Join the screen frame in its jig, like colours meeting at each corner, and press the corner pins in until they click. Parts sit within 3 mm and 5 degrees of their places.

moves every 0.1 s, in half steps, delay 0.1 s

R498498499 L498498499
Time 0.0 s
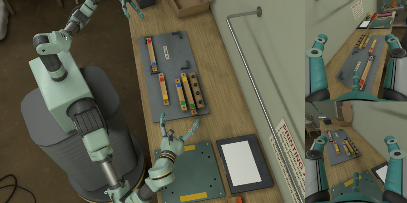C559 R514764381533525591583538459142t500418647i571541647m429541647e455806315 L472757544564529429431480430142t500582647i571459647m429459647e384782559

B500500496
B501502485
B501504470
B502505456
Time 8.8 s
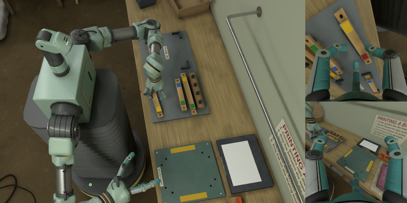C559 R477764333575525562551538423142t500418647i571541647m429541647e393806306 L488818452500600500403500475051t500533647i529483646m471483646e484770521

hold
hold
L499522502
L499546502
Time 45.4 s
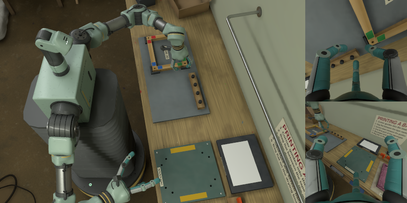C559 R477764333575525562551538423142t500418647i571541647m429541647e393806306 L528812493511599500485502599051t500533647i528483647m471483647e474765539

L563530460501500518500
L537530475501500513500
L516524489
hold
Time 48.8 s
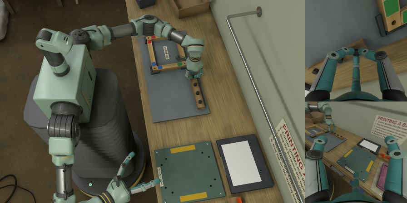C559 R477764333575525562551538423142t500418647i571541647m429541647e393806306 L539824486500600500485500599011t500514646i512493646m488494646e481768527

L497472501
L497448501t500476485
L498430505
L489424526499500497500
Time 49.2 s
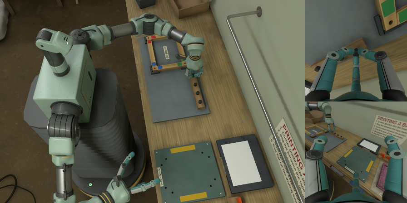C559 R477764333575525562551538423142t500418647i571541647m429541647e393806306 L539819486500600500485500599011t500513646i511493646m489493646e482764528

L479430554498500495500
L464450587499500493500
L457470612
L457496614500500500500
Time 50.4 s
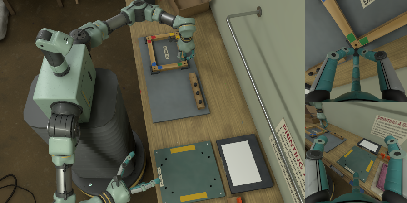C559 R477764333575525562551538423142t500418647i571541647m429541647e393806306 L529815510500600500485500599011t500513646i511493646m489493646e469761546

hold
hold
hold
L498498499
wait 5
L497508501
L497518501
L497524501
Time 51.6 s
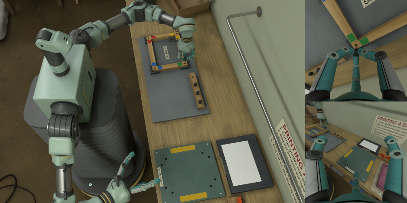C559 R477764333575525562551538423142t500418647i571541647m429541647e393806306 L529816510500600500485500599011t500513646i511493646m489493646e469761546

L497524501
L497524501
L500522500
hold
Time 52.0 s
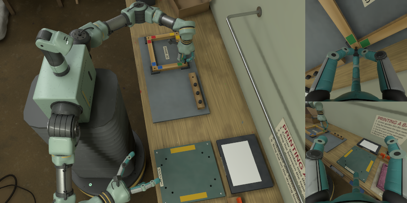C559 R477764333575525562551538423142t500418647i571541647m429541647e393806306 L529820510500600500485500599011t500513646i511493646m489493646e469764546

hold
L497502501
hold
hold
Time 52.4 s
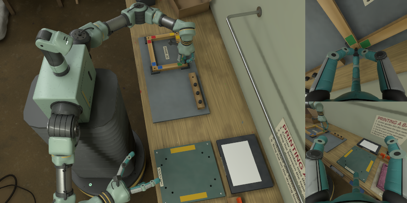C559 R477764333575525562551538423142t500418647i571541647m429541647e393806306 L529821510500600500485499599011t500513646i511493646m489493646e469764546

hold
L497504501
L497512501
L497518501
L497524501
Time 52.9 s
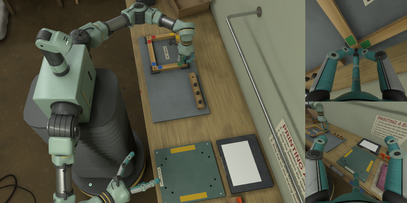C559 R477764333575525562551538423142t500418647i571541647m429541647e393806306 L529822510500600500485499599011t500513645i511493646m489493646e469765546

L500526500498500499500
L498524499
L497524501
L497522501
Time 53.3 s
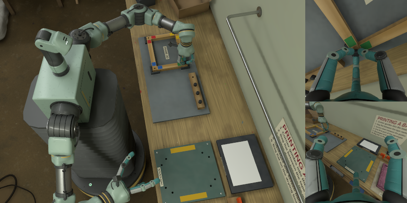C559 R477764333575525562551538423142t500418647i571541647m429541647e393806306 L529824510500600500485500599011t500513645i511493646m489493646e469766546

L500510500
L498500499
hold
L498500499
hold
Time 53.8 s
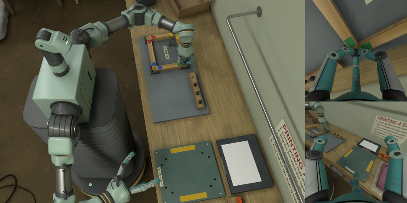C559 R477764333575525562551538423142t500418647i571541647m429541647e393806306 L529825510500600500485500599011t500513645i512493646m489494645e468767546

hold
L497498501
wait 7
Lt500483491i478513485m523512485
Lt500495498i493504497m507504497
Lt500501500i501500500m499500500
Lt500502500i502499500m498499500
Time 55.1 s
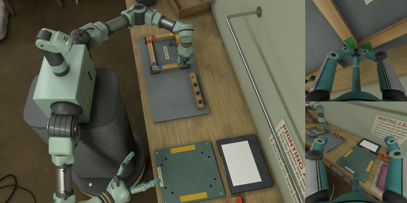C559 R477764333575525562551538423142t500418647i571541647m429541647e393806306 L529825510500600500485500599012t500514646i512493646m488493646e468766546

Lt500503499i502498499m498498499
Lt500504500i504498500m496498500
Lt500505500i505497500m495497500
hold
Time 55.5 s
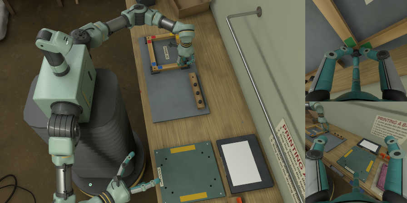C559 R477764333575525562551538423142t500418647i571541647m429541647e393806306 L529825510500600500485500599022t500519646i516491646m484491646e468767546

L497494501t500503501
L500486500t500501501
L500474500
L500454500
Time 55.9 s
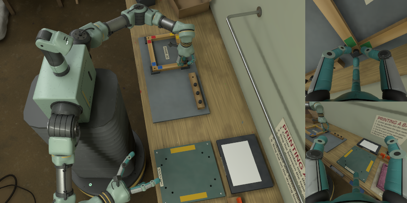C559 R477764333575525562551538423142t500418647i571541647m429541647e393806306 L529824510500600500485500599027t500522647i519489646m481489646e468766546

L498438495501500498500
L503428479500500491500
L508430456497500481500
L516442428495500472500
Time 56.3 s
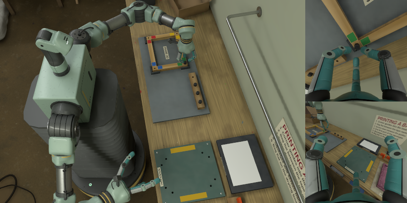C559 R477764333575525562551538423142t500418647i571541647m429541647e393806306 L530816509502600500485500599027t500522647i519489646m481489646e469762546

L522458405494502469500
L527476389493502475500
L530490382494500489500
L531506380498500505500
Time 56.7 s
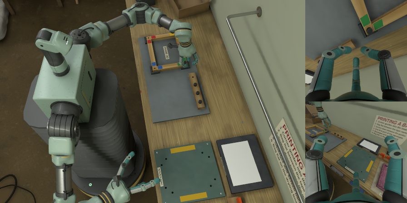C559 R477764333575525562551538423142t500418647i571541647m429541647e393806306 L535809492517598497486506599027t500522647i519489646m481489646e473763541

L533516385501500518500
L528528401505500524500
L522536420507500525500
L513538447506500520500
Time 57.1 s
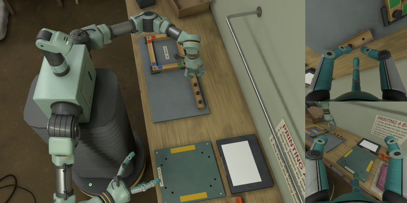C559 R477764333575525562551538423142t500418647i571541647m429541647e393806306 L540813476506600498485503599027t500521647i519489646m481489646e484762524

L507534470504500515500
hold
hold
L497502501
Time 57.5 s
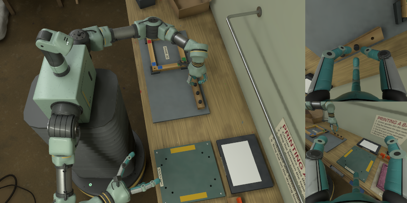C559 R477764333575525562551538423142t500418647i571541647m429541647e393806306 L541818472500600500485500599027t500521647i519489646m481489646e487763517

hold
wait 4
L498498504
L498498505
hold
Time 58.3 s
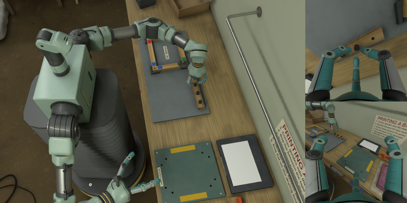C559 R477764333575525562551538423142t500418647i571541647m429541647e393806306 L541818472500600500485500599027t500521647i519489646m481489646e487763517

hold
hold
L497500501
L497512501
L497526501
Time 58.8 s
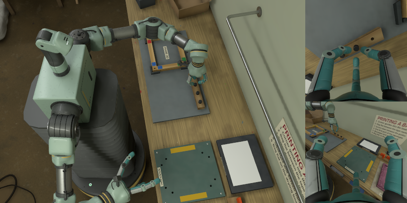C559 R477764333575525562551538423142t500418647i571541647m429541647e393806306 L541818472500600500485500599027t500521647i519489646m481489646e487763518

L497532501
L497532501
L499522502
L499514502
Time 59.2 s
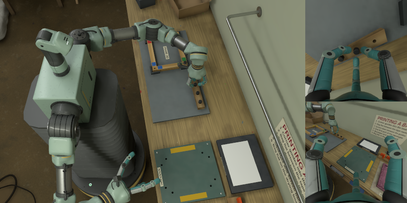C559 R477764333575525562551538423142t500418647i571541647m429541647e393806306 L541823472500600500485500599027t500521647i519489646m481489646e486766517

L497506503
hold
hold
hold
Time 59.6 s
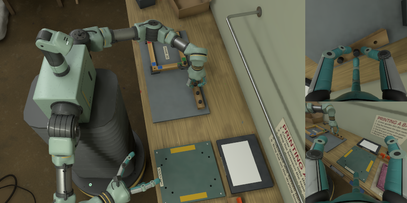C559 R477764333575525562551538423142t500418647i571541647m429541647e393806306 L540824472500600500485500599027t500521647i519489646m481489646e486767517

Lt500495500i497502501m503501501
Lm503502501
Lt500494499i496502500m504502500
Lt500494500i495503500m505503500
Lt500495500i495503500m505503500
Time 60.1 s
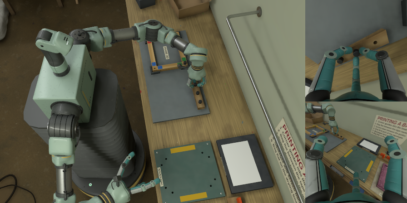C559 R477764333575525562551538423142t500418647i571541647m429541647e393806306 L540824472500600500485500599020t500517647i516491647m484491647e486767517

Lt500500501i495503500m505503500
Lt500498499i498501499m502501499
Lt500488494i487508492m514508492
Lt500478487i476514482m525514482
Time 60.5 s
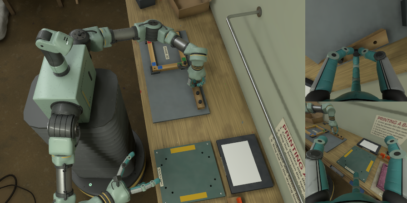C559 R477764333575525562551538423142t500418647i571541647m429541647e393806306 L540824472500600500485500599015t500515648i513493648m486492648e486767517

Lt500473483i469518475m532519474
L499496502t500477485i472516478m529517477
L497486501t500482490i478512485m523514484
L497472501
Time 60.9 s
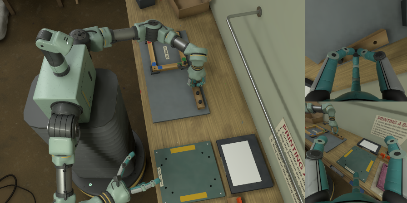C559 R477764333575525562551538423142t500418647i571541647m429541647e393806306 L540824472500600500485500599011t500512646i512494646m488492646e486767517

L497448501
L494432504499500497500m523515484
L476426516494500484500
L450434530489500471500
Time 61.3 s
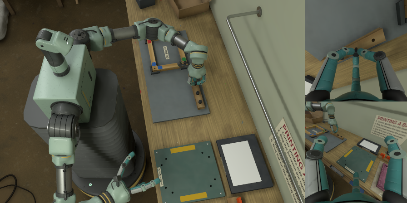C559 R477764333575525562551538423142t500418647i571541647m429541647e393806306 L540817472501600500485500599011t500512646i512494646m487492647e486762519

L425450548486500457500
L405464557484500447500t500480488i475513482m525516481
L394476563485500445500t500477485i472516478m529519476
L383482567488500449500t500479487i474514481m527517479
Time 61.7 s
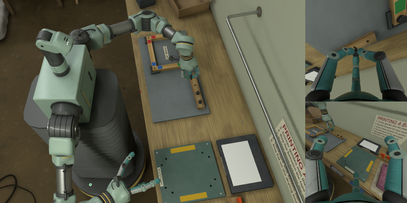C559 R477764333575525562551538423142t500418647i571541647m429541647e393806306 L530810478523597494486510599011t500512646i511493646m487492646e473767540

L373488571493500460500t500477485i472516478m529518476
L369494574501500483500t500476484i470516476m530519474
L367500575508500508500
L371506575514500537500t500476485
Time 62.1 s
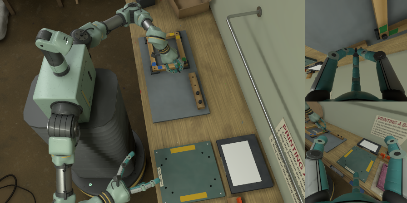C559 R477764333575525562551538423142t500418647i571541647m429541647e393806306 L512808489542590491488515598010t500512646i511493646m488492646e455768557

L379512572517500556500m530520475
L395518565514500563500
L413524554511500559500
L437526538506500546500
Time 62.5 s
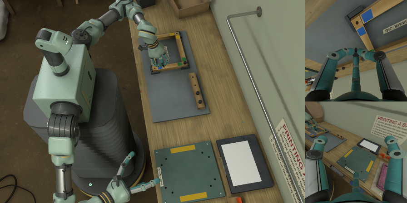C559 R477764333575525562551538423142t500418647i571541647m429541647e393806306 L493811500518598498485505599010t500512646i511493646m487493646e449763562

L459526524504500530500i471516477m530519475
L477518512502500516500t500482490i477512484m523516483
L489510506t500483491i478512486m522515484
hold
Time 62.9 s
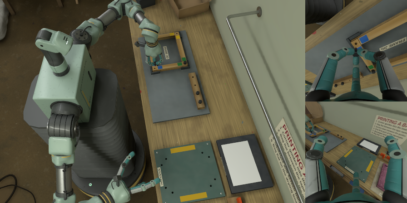C559 R477764333575525562551538423142t500418647i571541647m429541647e393806306 L487814504501600500485500599011t500512646i511493646m487492646e448763563

Li478512485
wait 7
L498498499
hold
hold
hold
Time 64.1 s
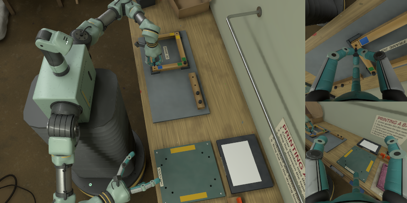C559 R477764333575525562551538423142t500418647i571541647m429541647e393806306 L486815504500600500485500599011t500512646i511493646m487493646e448764563

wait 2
L500508500
L500518500
L497524501
L497524501
L497524501
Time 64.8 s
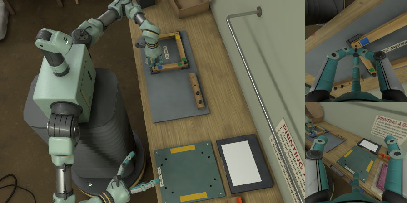C559 R477764333575525562551538423142t500418647i571541647m429541647e393806306 L486818504500600500485500599011t500512646i511493646m487493646e448765562

L497522501
hold
hold
hold
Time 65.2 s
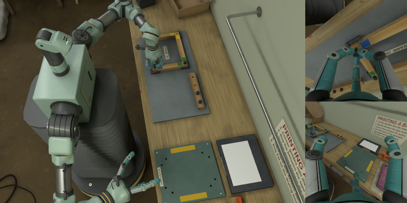C559 R477764333575525562551538423142t500418647i571541647m429541647e393806306 L486821504500600500485500599011t500513646i511494646m487493646e447767562

L500500500t500479488i476513483m525517481
Lt500477486i473514480m528519477
Lt500475484i470516477m530520474
hold
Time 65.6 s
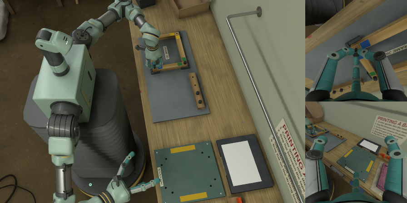C559 R477764333575525562551538423142t500418647i571541647m429541647e393806306 L486821504500600500485500599011t500512646i511493646m487493646e448767562

L498506499i471516477
L497512501
L497518501
L497524501
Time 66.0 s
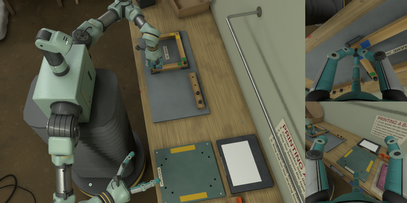C559 R477764333575525562551538423142t500418647i571541647m429541647e393806306 L486822504500600500485500599010t500512646i511493646m487493646e447767562

L499524502
L500524500
L500524500
hold
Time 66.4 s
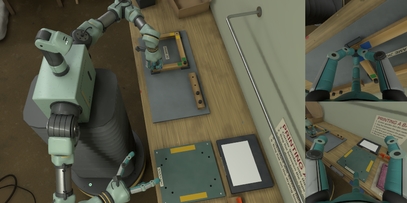C559 R477764333575525562551538423142t500418647i571541647m429541647e393806306 L486824504500600500485500599010t500512646i511494646m487493646e447769562

L500508500
L500500500i471517476m531517476
L500498500
hold
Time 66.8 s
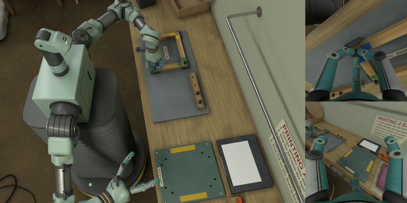C559 R477764333575525562551538423142t500418647i571541647m429541647e393806306 L486825504500600500485500599010t500512646i511494646m487493646e447769562

hold
L498500499
hold
hold
L498498499
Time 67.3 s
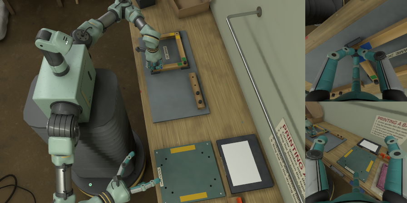C559 R477764333575525562551538423142t500418647i571541647m429541647e393806306 L486825504500600500485500599010t500512646i511494646m488493646e447768562

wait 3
Lt500478487i474514481m527516480
Lt500490495i488506493m512507493
Lt500501500i501500500m499500500
Lt500502500i501499500m499499500
Lt500503500i502499500m498499500
Lt500503500i503498500m497498500
Lt500506500i505497500m495497500
Lm497498500
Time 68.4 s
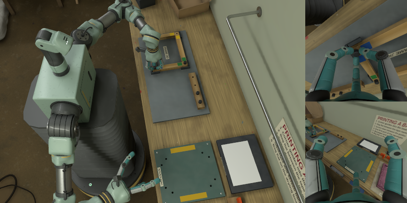C559 R477764333575525562551538423142t500418647i571541647m429541647e393806306 L486825504500600500485500599021t500518647i515492646m483491646e447769562

hold
hold
hold
L499490502i500499500
L499480502
